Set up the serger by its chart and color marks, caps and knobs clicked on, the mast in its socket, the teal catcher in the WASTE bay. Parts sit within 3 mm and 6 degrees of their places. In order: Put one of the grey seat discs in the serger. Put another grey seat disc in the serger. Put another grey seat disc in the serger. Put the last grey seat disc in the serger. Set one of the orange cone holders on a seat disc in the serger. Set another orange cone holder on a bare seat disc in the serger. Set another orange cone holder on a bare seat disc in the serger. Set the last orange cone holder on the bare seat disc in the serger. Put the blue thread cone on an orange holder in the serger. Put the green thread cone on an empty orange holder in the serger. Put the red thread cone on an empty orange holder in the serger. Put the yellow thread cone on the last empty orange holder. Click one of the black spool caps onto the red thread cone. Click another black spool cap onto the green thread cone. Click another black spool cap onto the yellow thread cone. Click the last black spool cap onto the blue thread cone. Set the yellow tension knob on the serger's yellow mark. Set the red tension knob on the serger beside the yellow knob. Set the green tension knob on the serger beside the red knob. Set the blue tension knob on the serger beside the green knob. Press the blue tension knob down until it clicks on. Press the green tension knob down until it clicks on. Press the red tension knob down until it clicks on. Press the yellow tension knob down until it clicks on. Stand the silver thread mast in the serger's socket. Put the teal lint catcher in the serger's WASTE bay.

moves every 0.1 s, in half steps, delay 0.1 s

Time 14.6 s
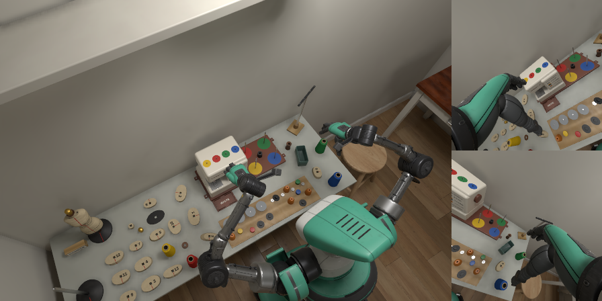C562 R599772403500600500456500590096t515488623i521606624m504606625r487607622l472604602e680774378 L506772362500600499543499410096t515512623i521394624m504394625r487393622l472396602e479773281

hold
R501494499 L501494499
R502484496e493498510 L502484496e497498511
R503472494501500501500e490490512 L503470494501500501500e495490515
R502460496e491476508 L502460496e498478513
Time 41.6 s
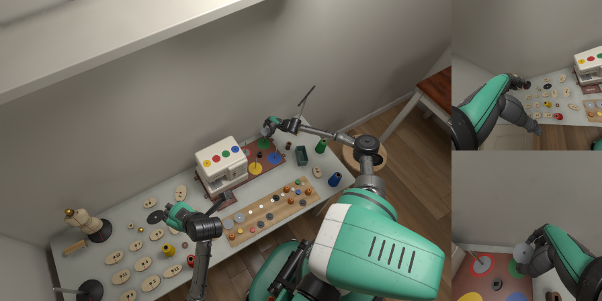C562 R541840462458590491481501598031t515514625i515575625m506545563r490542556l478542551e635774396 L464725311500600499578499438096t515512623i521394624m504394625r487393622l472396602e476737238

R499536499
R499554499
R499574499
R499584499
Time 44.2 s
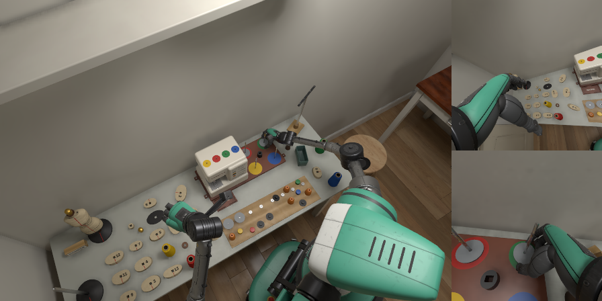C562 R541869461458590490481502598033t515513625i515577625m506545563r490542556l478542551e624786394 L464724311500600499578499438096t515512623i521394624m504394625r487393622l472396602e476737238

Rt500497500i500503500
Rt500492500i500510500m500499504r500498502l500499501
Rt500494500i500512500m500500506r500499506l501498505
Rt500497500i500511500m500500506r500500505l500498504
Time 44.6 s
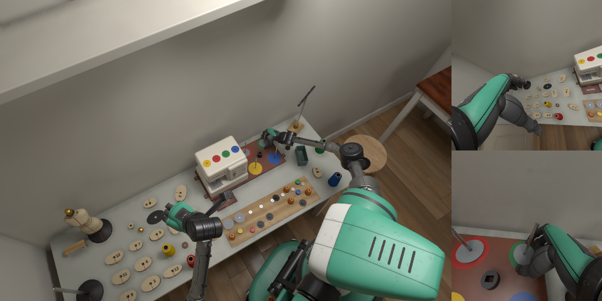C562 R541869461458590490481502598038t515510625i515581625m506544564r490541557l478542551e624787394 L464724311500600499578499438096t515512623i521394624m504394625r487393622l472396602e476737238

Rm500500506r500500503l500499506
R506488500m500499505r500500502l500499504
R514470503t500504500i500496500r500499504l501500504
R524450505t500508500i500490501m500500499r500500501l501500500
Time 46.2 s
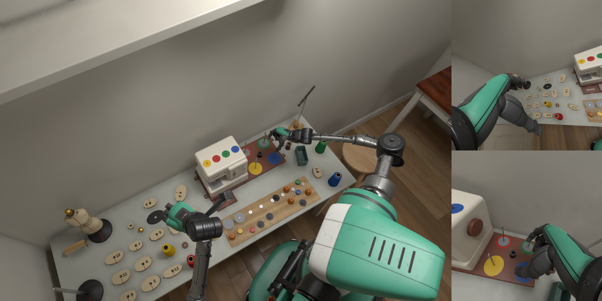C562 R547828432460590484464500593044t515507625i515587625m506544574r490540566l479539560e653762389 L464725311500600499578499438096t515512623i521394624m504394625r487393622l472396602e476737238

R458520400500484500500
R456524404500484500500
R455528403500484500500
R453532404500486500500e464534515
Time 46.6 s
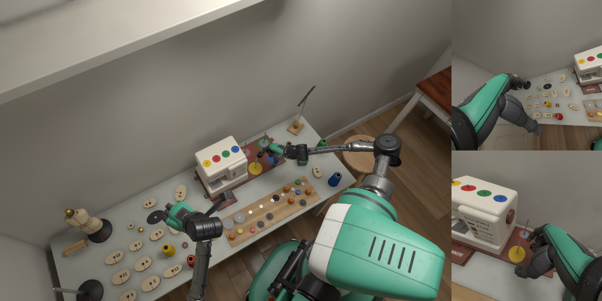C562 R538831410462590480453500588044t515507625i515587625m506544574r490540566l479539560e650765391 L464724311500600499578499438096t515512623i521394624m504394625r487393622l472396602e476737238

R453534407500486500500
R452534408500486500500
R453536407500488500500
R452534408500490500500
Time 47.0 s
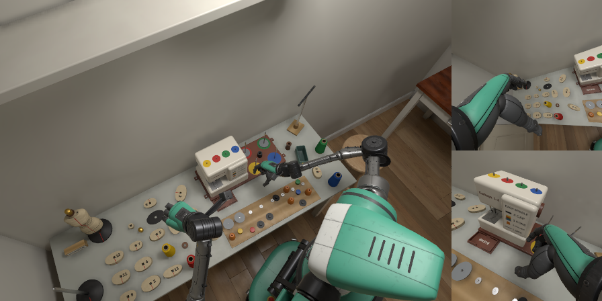C562 R528839390465591476444500583044t515507625i515587625m506544574r490540566l479539560e641774394 L464725311500600499578499438096t515512623i521394624m504394625r487393622l472396602e476737238

R450536409500490500500
R449538414500490500500e434556494
R449542417500492500500e431556488
R455542432e441550484
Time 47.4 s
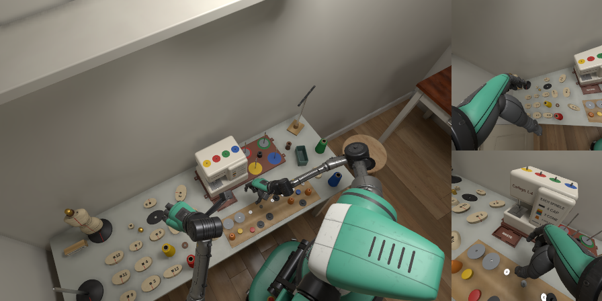C562 R517847370467591474438500579044t515507625i515587625m506544574r490540566l479539560e628787393 L464724311500600499578499438096t515512623i521394624m504394625r487393622l472396602e476737238

R469542452500498500500
R482526475
R495512491
hold
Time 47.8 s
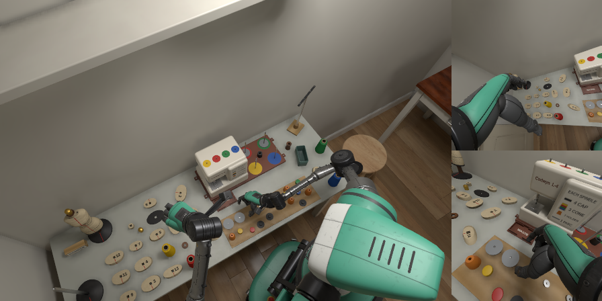C562 R510855359468591473436500577044t515507625i515587625m506544574r490540566l479539560e618796390 L463725311500600499578499438096t515512623i521394624m504394625r487393622l472396602e476737238

hold
R500502500
R495518494
R488536487
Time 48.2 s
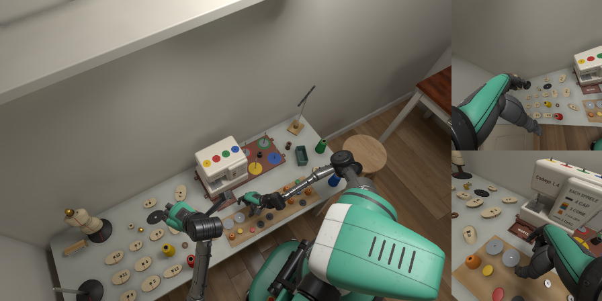C562 R510855359467591473436500577044t515507625i515587625m506544574r490540566l479539560e618796390 L464724311500600499578499438096t515512623i521394624m504394625r487393622l472396602e476737238

R481554482
R478564480
R481556482e472528479
R486540488
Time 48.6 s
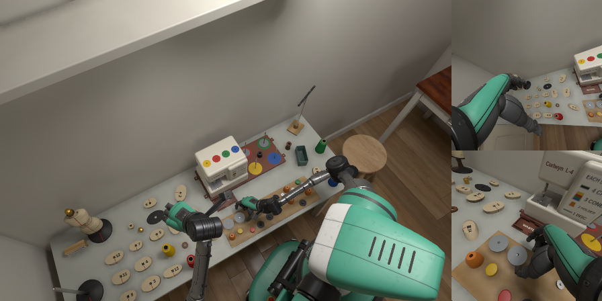C562 R506866356468591473436500577044t515507625i515587625m506544574r490540566l479539560e613802385 L464725311500600499578499438096t515512623i521394624m504394625r487393622l472396602e476737238

R492520494501500501500
hold
hold
hold
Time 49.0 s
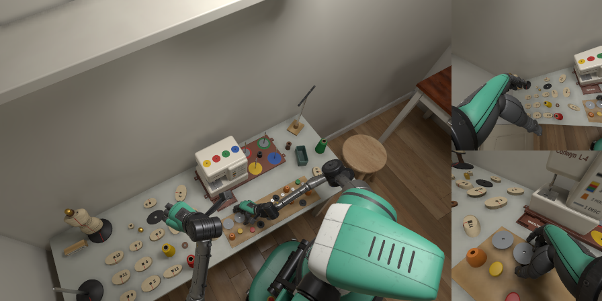C562 R504872354467591473436500577044t515507625i515587625m506544574r490540566l479539560e611805383 L463725311500600499578499438096t515512623i521394624m504394625r487393622l472396602e476737238

Rt500502500i500497500
Rt500507500i500491500
Rt500511500i500487500
Rt500510500i500488500
Rt500509500i500488500
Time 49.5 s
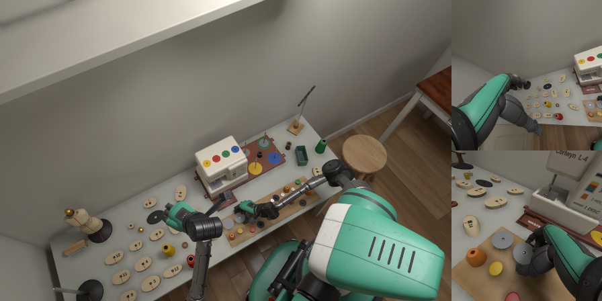C562 R504872354467591473436500577032t515514625i515577625m506544574r490540566l479539560e611805383 L464725311500600499578499438096t515512623i521394624m504394625r487393622l472396602e476737238

Rt500500499i500498500r500500499
Rt500505499i501494499m500500497r500500497l500500498
Rt500507499i501493498l501500497
R500496500t500511499i501490498m500500497r500500497
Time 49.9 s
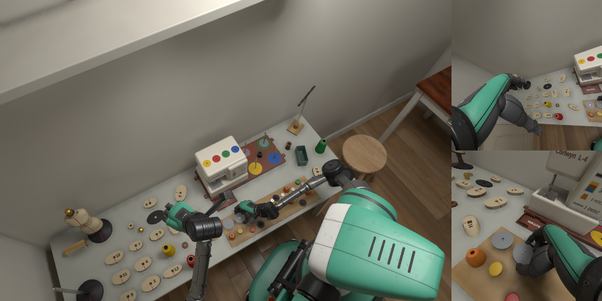C562 R504872354467591473436500577031t515513624i515575626m506544573r490540565l479539559e611805383 L463725311500600499578499438096t515512623i521394624m504394625r487393622l472396602e476737238

R503476503m500500497r500500497l501501497
R508452512t500510499m500500497
R522432532500504500500m500500497r500500497l500500498
R537424551500508500500m500500497r500500497l500500498e544450535
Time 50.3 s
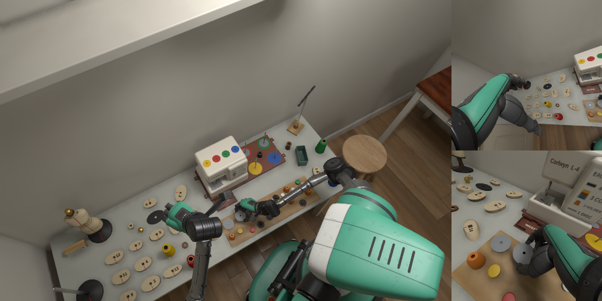C562 R505865356467591474437499577031t515514624i515575625m506544569r491540561l479540555e612803385 L463725311500600499578499438096t515512623i521394624m504394625r487393622l472396602e476737238

R549428564500510500500e557440534
R555434569500510500500m500500497r499501497l500501498
R556438574500512500500
R556444577499512499500m500500497l500501498
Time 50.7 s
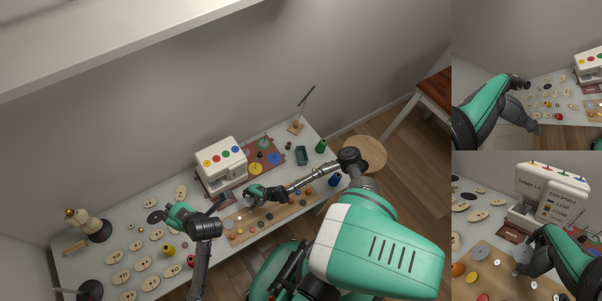C562 R516850370465591477443499582031t515514624i515575625m506544565r490540558l479541553e624791392 L464724311500600499578499438096t515512623i521394624m504394625r487393622l472396602e476737238

R553448582499514499500
R547452588500514500500m500501498r500502499
R538456593500514500500
R531460597500514500500
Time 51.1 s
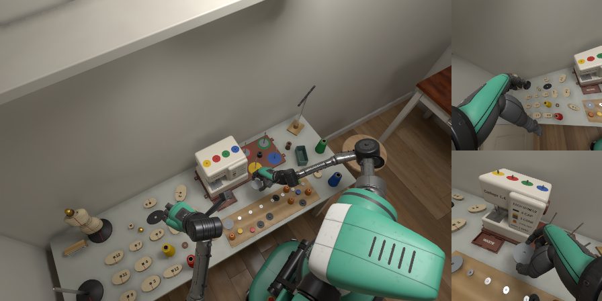C562 R527839388463591480452500588031t515514624i515575625m506545563r490542556l478541551e638779393 L464725311500600499578499438096t515512623i521394624m504394625r487393622l472396602e476737238

R520468602500512500500
R507478606501510499500
R494494602501510499500
R486510587500508500500e476506509
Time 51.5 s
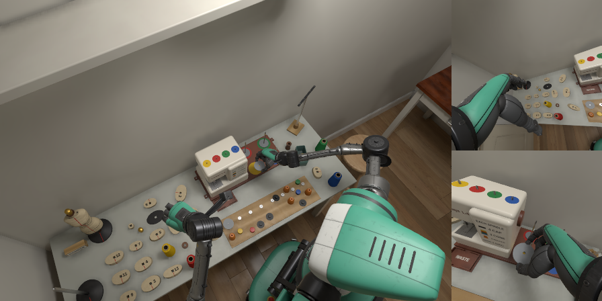C562 R530833408462591483458500591031t515514624i515575625m506545562r490542556l478541551e643772393 L464724311500600499578499438096t515512623i521394624m504394625r487393622l472396602e476737238

R486526560
R491532534
R497524511
R500508503
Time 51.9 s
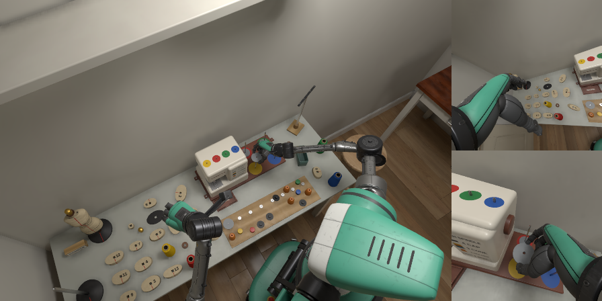C562 R527838422461591484461500592031t515514624i515575625m506545562r490542556l478541551e638774395 L463725311500600499578499438096t515512623i521394624m504394625r487393622l472396602e476738238

hold
hold
R501510499
R501518499501500501500
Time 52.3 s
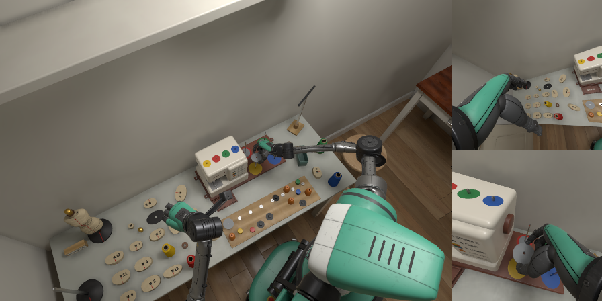C562 R527839422461591484462500592031t515514624i515575625m506545562r490542556l478541551e638774395 L464724311500600499578499438096t515512623i521394624m504394625r487393622l472396602e476737238

R500522500
R500524500
R500540500
R500560500
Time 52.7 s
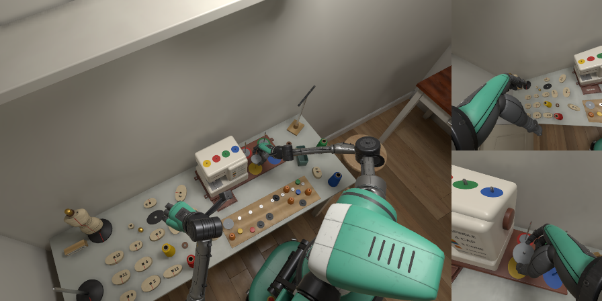C562 R527844423460591485462499592031t515514624i515575625m506545562r490542556l478541551e637776394 L464724311500600499578499438096t515512623i521394624m504394625r487393622l472396602e476738238

R501576499
R500580497
R499572499
R499560499
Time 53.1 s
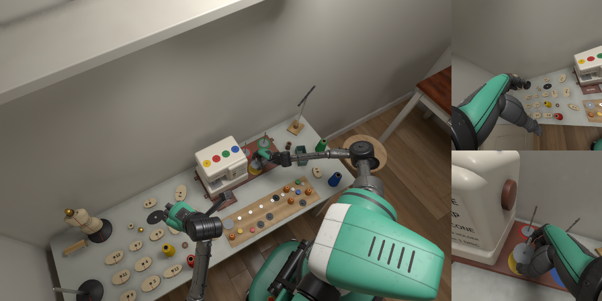C562 R527861422460591484462499592031t515514624i515575625m506545562r490542556l478541551e634783393 L464725311500600499578499438096t515512623i521394624m504394625r487393622l472396602e476738238

R499544499
R501528499
R501514499
hold
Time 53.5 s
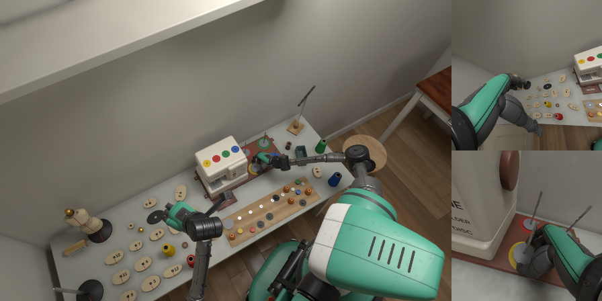C562 R527869422460590485462499592031t515514624i515575625m506545562r490542556l478541551e631788392 L464724311500600499578499438096t515512623i521394624m504394625r487393622l472396602e476738238

hold
hold
R500500500
hold
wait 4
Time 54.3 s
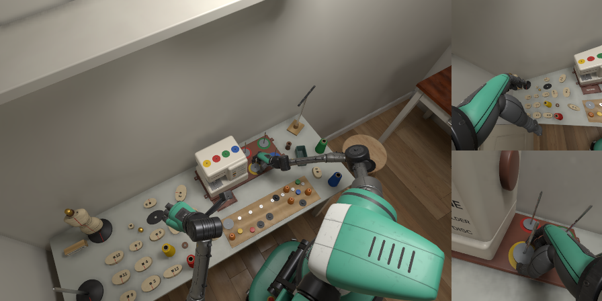C562 R527869422460591485462499592031t515514624i515575625m506545562r490542556l478541551e631788392 L464724311500600499578499438096t515512623i521394624m504394625r487393622l472396602e476738238

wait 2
Rt501508499r500501499
Rt500504500i500496500
Rt500499500i500501500r500499500
Rr500499500
Rt500498500i500501500
Rt500498500i500502500
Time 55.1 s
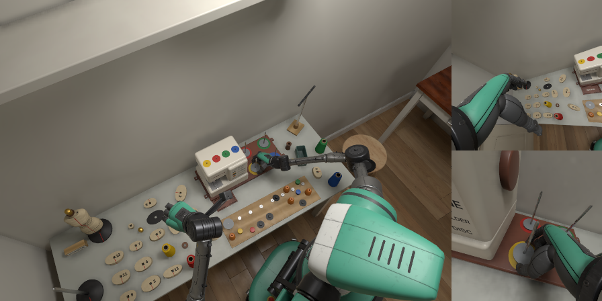C562 R527869422460591485462499592033t515513624i515577625m506545562r490542556l478541551e631788392 L464725311500600499578499438096t515512623i521394624m504394625r487393622l472396602e476738238

Rt500496500i500503500
Rt499491500i500509500m500499505r500500503l500498502
Rt499491500m500498507r500499503l500498505
Rt499492500m500498508r500499507l501498505
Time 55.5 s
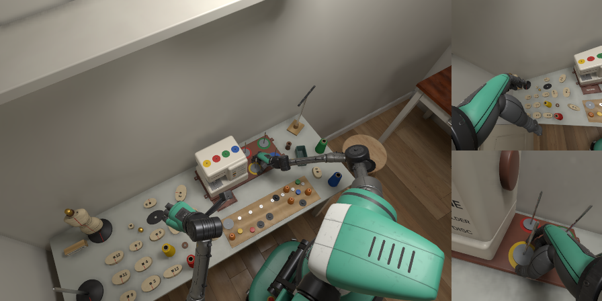C562 R527869422460590485462499592041t515508624i515584625m506544565r490542558l478540552e631788392 L464725311500600499578499438096t515512623i521394624m504394625r487393622l472396602e476738238

Rm500500506l500500502
R504488502t500499500m500501504l500500502
R513470505t500504500m500501503r500500502l500500502
R515450508r500500502
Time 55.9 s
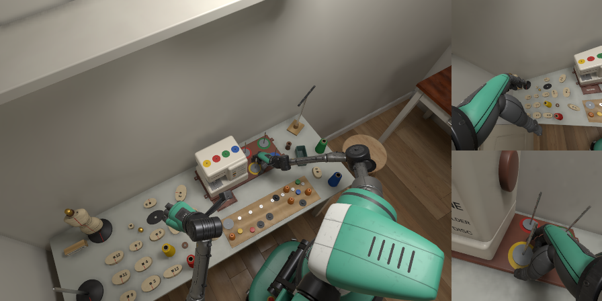C562 R528867423460591485462499593048t515502624i515586625m506543573r490541563l478539557e632788392 L463725311500600499578499438096t515512623i521394624m504394625r487393622l472396602e476738238

R514434506l501500502
R508416503500498500500r500500502
R503402500500496500500t500501500
R502394496499494499500l500500501
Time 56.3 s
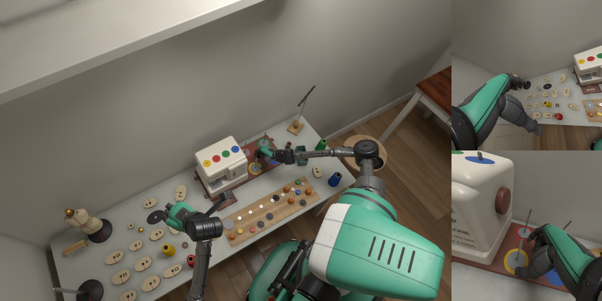C562 R530852424460591485461498592044t515506624i515587625m506544574r490541566l479539559e637780393 L464724311500600499578499438096t515512623i521394624m504394625r487393622l472396602e476737238

R503392492499494499500
R503392483500494500500
R504396475499492501500
R501402460497492500500
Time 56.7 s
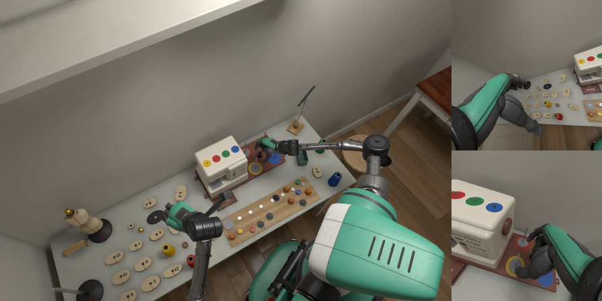C562 R531828421461591483457498590044t515506624i515587625m506544574r490541566l479539560e643771393 L464725311500600499578499438096t515512623i521394624m504394625r487393622l472396602e476738238

R499410446499492499500
R495436428500492500500
R491466412500490500500
R484496405499490499500
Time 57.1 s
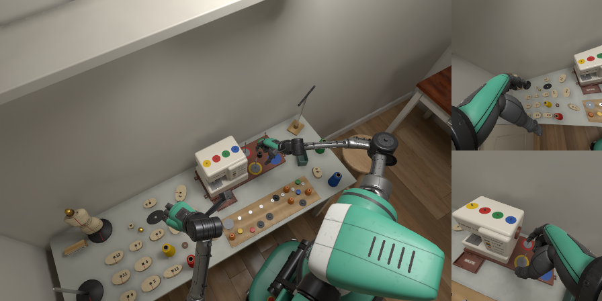C562 R531812407462591481452499588044t515506624i515587625m506544574r490541566l479539560e647765393 L464725311500600499578499438096t515512623i521394624m504394625r487393622l472396602e476737238

R477524403497490500500e476516509
R470544407499492501500
R464554413500492500500
R463562417500490500500
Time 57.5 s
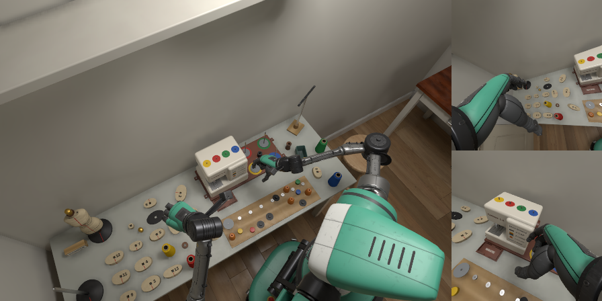C562 R526818387464591478446499584044t515506624i515587625m506544574r490541566l479539560e642769394 L464724311500600499578499438096t515512623i521394624m504394625r487393622l472396602e476737238

R460564422500490500500
R454566428500492500500
R450568429500492500500
R447566435500494500500e428558488
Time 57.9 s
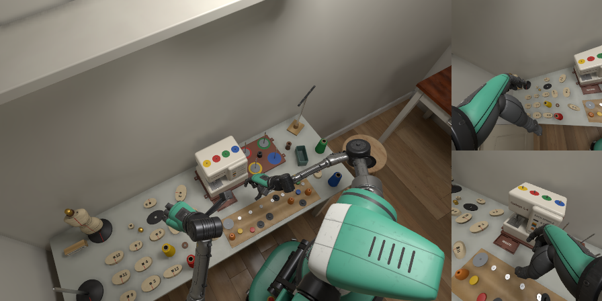C562 R516832370466591475441499580044t515506624i515587625m506544574r490541566l479539560e630782395 L464724311500600499578499438096t515512623i521394624m504394625r487393622l472396602e476737238

R444566438500494500500e426554482
R439564442500494500500e427554475
R436564444500496500500e427552470
R445556456
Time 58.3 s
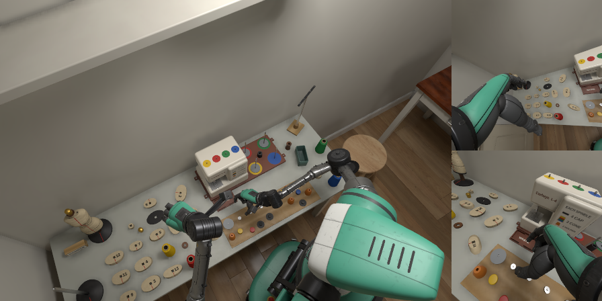C562 R506845358467591474437500578044t515506624i515587625m506544574r490541566l479539560e614794391 L464725311500600499578499438096t515512623i521394624m504394625r487393622l472396602e476737238

R460544469
R476526484
R492510494
hold
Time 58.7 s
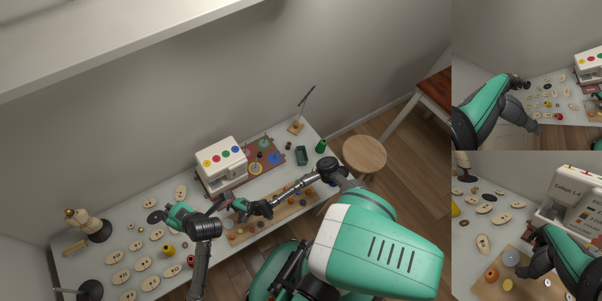C562 R496855351467591474437500578044t515506624i515587625m506544574r490541566l479539560e603801385 L463725311500600499578499438096t515512623i521394624m504394625r487393622l472396602e476738238

hold
R500502500500498500500
R493520496
R486538488
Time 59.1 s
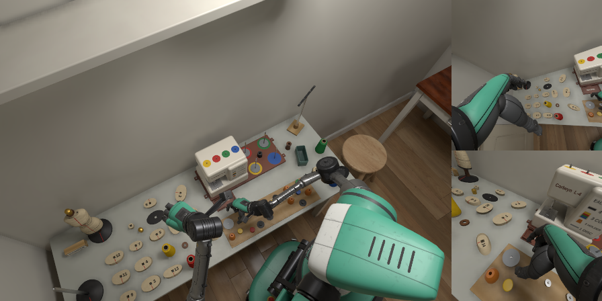C562 R496855351467591473436500577044t515506624i515587625m506544574r490541566l479539560e603802385 L464724311500600499578499438096t515512623i521394624m504394625r487393622l472396602e476738238

R481556482
R478562480e474524472
R481556482e477520475
R486540488e484516480
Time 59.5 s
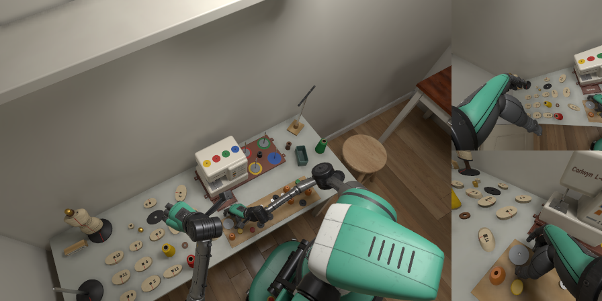C562 R491867347468591473436500577044t515506624i515587625m506544574r490541566l479539560e599806380 L463725311500600499578499438096t515512623i521394624m504394625r487393622l472396602e476738238

R493522493e492508488
hold
hold
hold
Rt500502500i500497500
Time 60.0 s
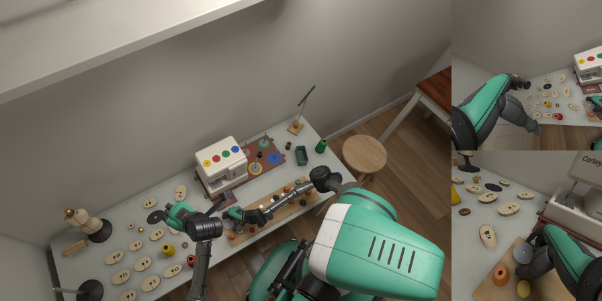C562 R490872346468591473436500577044t515506624i515587625m506544574r490541566l479539560e597808377 L464724311500600499578499438096t515512623i521394624m504394625r487393622l472396602e476737238

Rt500508500i500492500
Rt500511500i500488500
Rt500511500i500488500
Rt500510500i500488500
Rt501501500i501497500r500500499
